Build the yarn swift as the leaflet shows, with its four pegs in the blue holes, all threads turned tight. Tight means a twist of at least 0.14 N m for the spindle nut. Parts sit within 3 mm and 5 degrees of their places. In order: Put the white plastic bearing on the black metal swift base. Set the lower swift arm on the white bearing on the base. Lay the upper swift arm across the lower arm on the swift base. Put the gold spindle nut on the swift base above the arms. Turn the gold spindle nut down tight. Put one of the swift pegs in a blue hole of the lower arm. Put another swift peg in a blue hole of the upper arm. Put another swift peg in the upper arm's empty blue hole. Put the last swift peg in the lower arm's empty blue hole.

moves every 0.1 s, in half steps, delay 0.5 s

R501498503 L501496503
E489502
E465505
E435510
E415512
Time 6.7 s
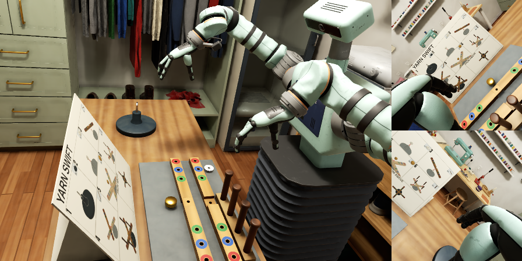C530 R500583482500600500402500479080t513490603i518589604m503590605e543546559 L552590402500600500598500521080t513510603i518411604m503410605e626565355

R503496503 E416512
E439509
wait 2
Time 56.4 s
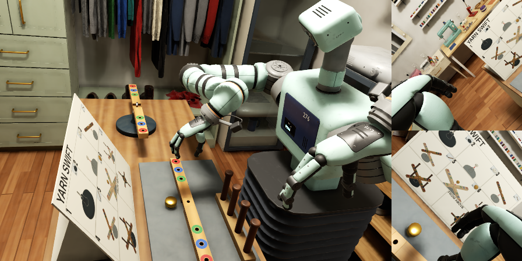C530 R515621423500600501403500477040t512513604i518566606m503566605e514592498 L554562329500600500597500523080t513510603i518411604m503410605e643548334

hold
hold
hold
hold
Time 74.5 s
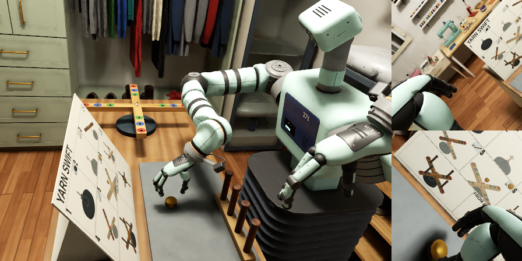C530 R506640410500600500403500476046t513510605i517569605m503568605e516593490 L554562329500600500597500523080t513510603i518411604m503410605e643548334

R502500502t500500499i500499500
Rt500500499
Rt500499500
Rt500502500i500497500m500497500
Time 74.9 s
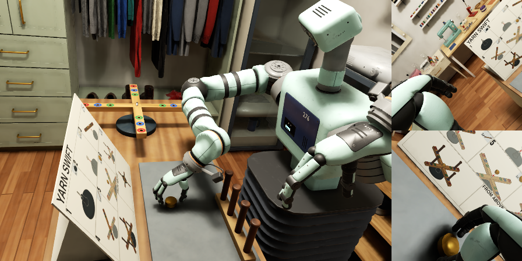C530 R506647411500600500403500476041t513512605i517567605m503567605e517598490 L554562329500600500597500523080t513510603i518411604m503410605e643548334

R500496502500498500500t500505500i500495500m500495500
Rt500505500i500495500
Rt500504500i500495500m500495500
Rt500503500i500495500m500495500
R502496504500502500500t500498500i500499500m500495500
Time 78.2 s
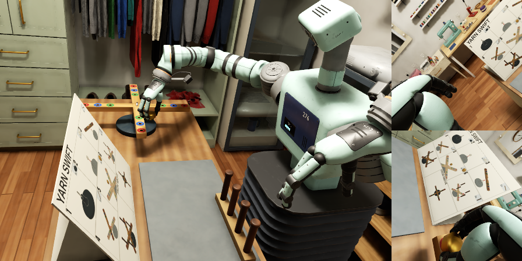C530 R480615480500600499443500418027t513519604i518558605m503559605e533585561 L554562330500600500597500523080t513510603i518411604m503410605e644548334

R474498570502480500500
R481498551502484500500
R488498533502488502500
R493496520
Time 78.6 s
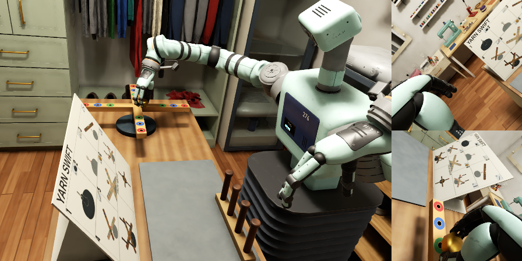C530 R471616502500600499461500408027t513519604i518558605m503559605e537586565 L554562330500600500597500523080t513510603i518411604m503410605e643548334

R498496508502498500500
hold
R502496500
hold
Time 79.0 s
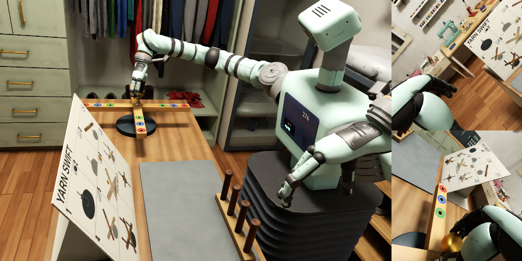C530 R465616516500600499475499403027t513519604i518558605m503559605e535587563 L554562330500600500597500523080t513510603i518411604m503410605e643548334

R502498500
R504512500498500504500
R504526500496500508500
R504526500494500508500
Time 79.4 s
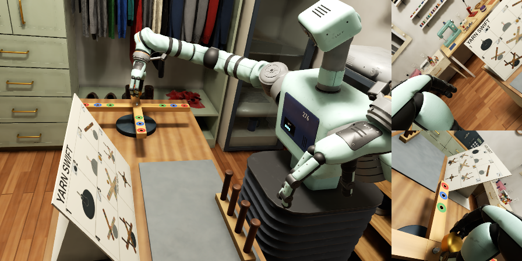C530 R465616518500600500477500403027t513519604i518558605m503559605e535587563 L554562330500600500597500523080t513510603i518411604m503410605e644548334

R504520500496500506500
R504516500498500502500t502510498m501496498
R502512500
R502506500
hold
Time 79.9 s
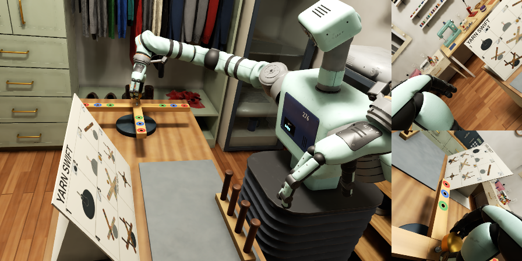C530 R465620518496600498477497403027t513519604i518558605m503559605e537590565 L554562330500600500597500523080t513510603i518411604m503410605e643548334

hold
R502496502502504498500t500511498i499492498
R502496500504508494500t500512497
R502496500506510494500i499491498
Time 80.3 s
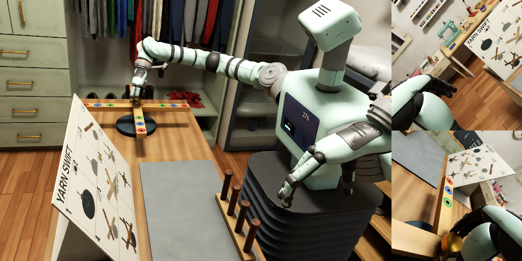C530 R465624518495600496477495403027t514519604i518558605m504559605e538592565 L554562330500600500597500523080t513510603i518411604m503410605e643548334

R500496502504516494500
R500496502502550496500
R502496500502586498500
R502496502502602500500
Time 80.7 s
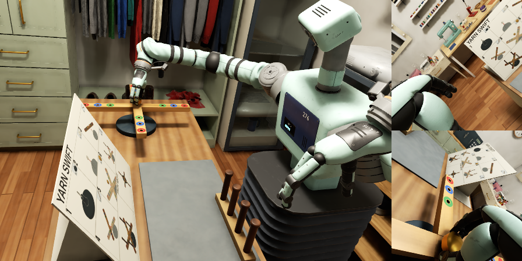C530 R465624518496600497475497403027t513519604i518558605m504559605e537591565 L554562330500600500597500523080t513510603i518411604m503410605e643548334

R502496502500606502500
R502496500500606502500
R500496500500606500500
R500496502500606500500
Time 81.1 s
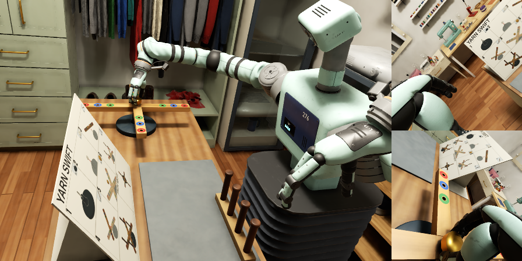C530 R464624518500600501448501414027t513519604i517558605m504559604e542587569 L554562330500600500597500523080t513510603i518411604m503410605e644548334

R500496502500608502500
R500496502500606502500
R500494502502606500500
R500496502502606500500t503513497i500492498
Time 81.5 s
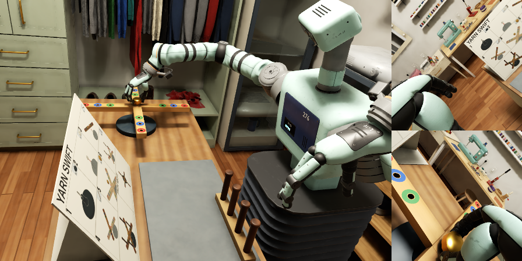C530 R464624517501600501403501478027t512519604i517559605m504559604e543581570 L554562330500600500597500523080t513510603i518411604m503410605e643548334

R500496500502600500500
R502494500502578500500e461460438
R502496498502554498500e475428445
R502498498500542498500e483404441
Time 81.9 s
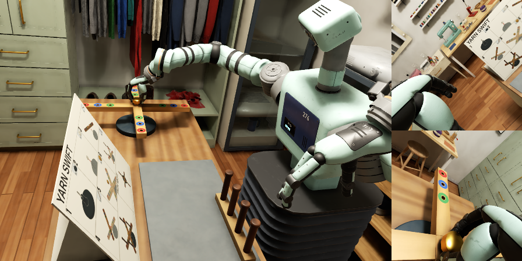C530 R464624518501600499417501556026t512519604i517558605m504558604e532581560 L554562330500600500597500523080t513510603i518411604m503410605e643548334

R502496500500540500500e490398428 Le498502498
R500494502500540500500t503510498i500493498e494414424
R500492504500528500500t501504500i500497500m500499500e495450444
Rt499500500i500501500m500501500
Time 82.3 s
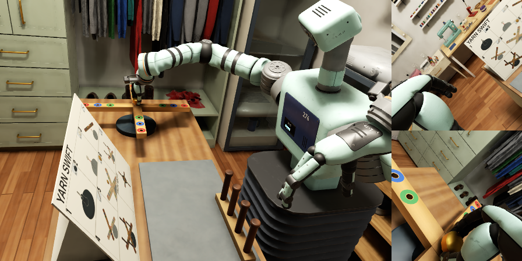C530 R464624518500600500469500595026t512519604i518558605m504558604e524572547 L554562330500600500597500523080t513510603i518411604m503410605e643548334

R500494502t500499500
Rt500499500i500502500m500502500
Rt501498500i500502500m500502500
Ri500503500m500503500
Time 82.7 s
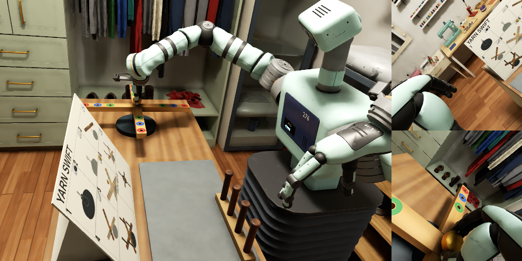C530 R464624518501600500498500600026t512519604i518558605m504559604e522554533 L554562330500600500597500523080t513510603i518411604m503410605e643548334

Rt501498500
hold
Rt500499500i500502500
Rm500501500
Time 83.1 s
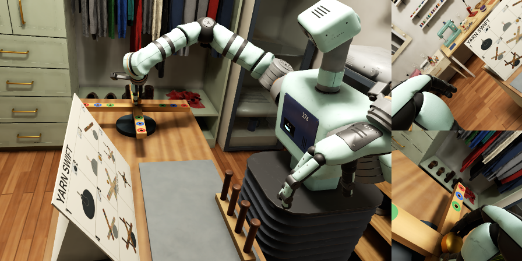C530 R464624518501600500500500600031t511516604i518560605m504561605e522554533 L554562330500600500597500523080t513510603i518411604m503410605e643548334

hold
R502498500i500501500
Rt500499500
hold
R502498502500484502500
R502498502500440502500
R504498502500406500500
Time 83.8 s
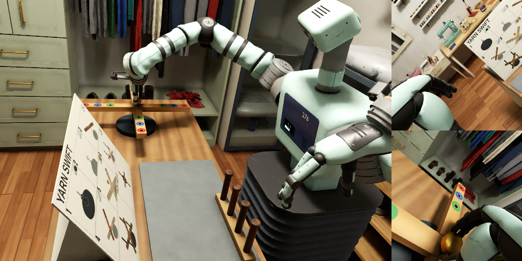C530 R464624518501600500500500600036t512515604i518564605m504564605e522554533 L554562330500600500597500523080t513510603i518411604m503410605e643548334

R504498502500394500500
R504496500498392500500
R502496500498392500500
R502498500498392500500e554520571
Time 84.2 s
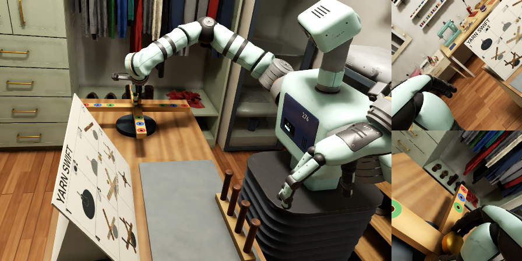C530 R464624518500600500479500598037t512514604i518564605m504564605e524554538 L553562329500600500597500523080t513510603i518411604m503410605e643548334

R504498502498392500500
R504498502498392500500
R504498502498398500500
R502496504498404500500
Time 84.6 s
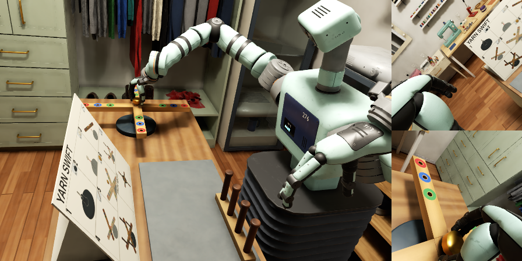C530 R464624517501600500414500551037t512514604i518564605m504564605e534558557 L554562330500600500597500523080t513510603i518411604m503410605e643548334

R500496504498406500500
R500496502498404500500t501502500i500499500m500499500
R500496502498398500500t501505500i500495500m500496500
R502496500498396500500
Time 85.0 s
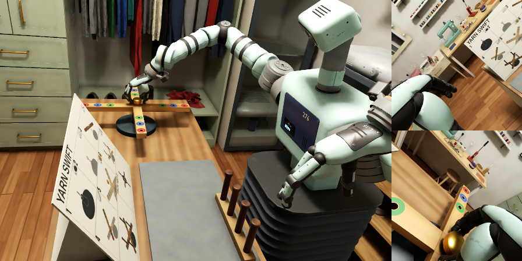C530 R465624517501600501404501473037t512514604i518564605m504564605e544561567 L554562330500600500597500523080t513510603i518411604m503410605e643548334

R502496498496430502500t500505500i500495500m500496500
Rt500504500i500497500m500496500
R504498500500532500500t500508499i500495499m500499500e515498517
R504498500502582500500t501524493i499486496m500494498
